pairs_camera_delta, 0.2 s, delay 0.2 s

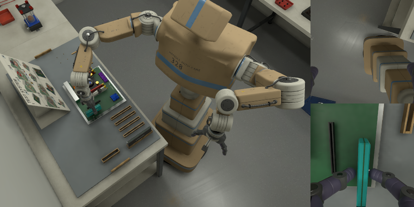R -357 35 1462, 1 49 87, 60 69 -40, 18, tips 0 -17 145, 0 17 146. L 226 168 1073, 1 47 88, -83 -48 26, 126, tips 0 75 146, 0 -74 147. Base. Camera 1388, 0 -47 -88

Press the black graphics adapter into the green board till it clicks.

R: position x=+4 y=-16 z=-34 grip=+4 thumb thumb_x=+0 thumb_y=-2 thumb_z=+1 index index_x=+0 index_y=+1 index_z=+1 | L: position x=+0 y=+0 z=+0 | base forward=+0 left=+0 turn_left=+0.0
